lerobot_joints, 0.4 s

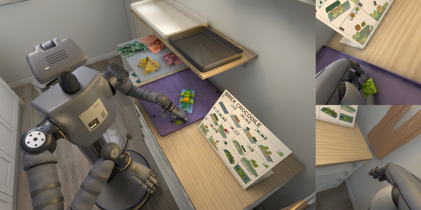R joints 64 36 -72 136 -141 101 -103, 419 -75 172, 0 0 -100, 99 15 0, 96, tips 15 -12 123, 21 106 124, 4 106 125, -13 107 122, -28 104 102. L joints -27 26 15 131 12 -73 31, 356 380 -1, 0 0 -100, -91 -41 0, 17, tips 17 -23 106, 17 -67 107, 6 -43 74, -10 -41 66, -22 -39 59. Torso joints 720. Base. Camera 676 -265 976, -40 54 -74, 85 53 -7
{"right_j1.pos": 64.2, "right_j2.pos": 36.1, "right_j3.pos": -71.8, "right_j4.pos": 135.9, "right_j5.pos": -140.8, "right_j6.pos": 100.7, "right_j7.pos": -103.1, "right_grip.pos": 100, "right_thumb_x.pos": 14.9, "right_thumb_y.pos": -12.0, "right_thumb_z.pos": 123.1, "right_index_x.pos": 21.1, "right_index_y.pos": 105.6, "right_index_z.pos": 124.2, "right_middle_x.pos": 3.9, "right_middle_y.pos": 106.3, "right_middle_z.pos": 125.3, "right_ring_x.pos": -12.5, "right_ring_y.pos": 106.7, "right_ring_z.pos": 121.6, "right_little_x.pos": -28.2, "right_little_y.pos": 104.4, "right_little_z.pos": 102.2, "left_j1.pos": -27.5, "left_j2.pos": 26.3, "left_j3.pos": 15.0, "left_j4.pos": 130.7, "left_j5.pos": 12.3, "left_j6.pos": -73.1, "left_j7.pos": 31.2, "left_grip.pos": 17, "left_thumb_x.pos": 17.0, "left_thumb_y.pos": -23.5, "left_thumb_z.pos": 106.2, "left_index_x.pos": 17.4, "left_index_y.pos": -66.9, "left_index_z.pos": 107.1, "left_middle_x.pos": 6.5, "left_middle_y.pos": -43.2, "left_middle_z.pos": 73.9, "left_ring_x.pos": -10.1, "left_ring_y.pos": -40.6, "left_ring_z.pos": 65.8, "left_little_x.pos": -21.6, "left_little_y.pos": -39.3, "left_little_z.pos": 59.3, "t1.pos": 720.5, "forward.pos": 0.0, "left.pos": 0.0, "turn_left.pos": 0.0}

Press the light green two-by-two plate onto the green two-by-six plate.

{"right_j1.pos": 64.2, "right_j2.pos": 36.1, "right_j3.pos": -71.8, "right_j4.pos": 136.0, "right_j5.pos": -140.8, "right_j6.pos": 100.7, "right_j7.pos": -103.0, "right_grip.pos": 100, "right_thumb_x.pos": 14.9, "right_thumb_y.pos": -12.0, "right_thumb_z.pos": 123.1, "right_index_x.pos": 21.1, "right_index_y.pos": 105.6, "right_index_z.pos": 124.3, "right_middle_x.pos": 3.9, "right_middle_y.pos": 106.3, "right_middle_z.pos": 125.3, "right_ring_x.pos": -12.6, "right_ring_y.pos": 106.7, "right_ring_z.pos": 121.6, "right_little_x.pos": -28.2, "right_little_y.pos": 104.3, "right_little_z.pos": 102.2, "left_j1.pos": -26.5, "left_j2.pos": 27.9, "left_j3.pos": 16.9, "left_j4.pos": 134.0, "left_j5.pos": 14.8, "left_j6.pos": -77.9, "left_j7.pos": 31.4, "left_grip.pos": 0, "left_thumb_x.pos": 19.2, "left_thumb_y.pos": -46.6, "left_thumb_z.pos": 97.3, "left_index_x.pos": 21.7, "left_index_y.pos": -45.8, "left_index_z.pos": 96.1, "left_middle_x.pos": 6.5, "left_middle_y.pos": -43.3, "left_middle_z.pos": 68.6, "left_ring_x.pos": -10.0, "left_ring_y.pos": -40.6, "left_ring_z.pos": 60.5, "left_little_x.pos": -20.1, "left_little_y.pos": -39.4, "left_little_z.pos": 55.1, "t1.pos": 720.4, "forward.pos": 0.0, "left.pos": 0.0, "turn_left.pos": 0.0}
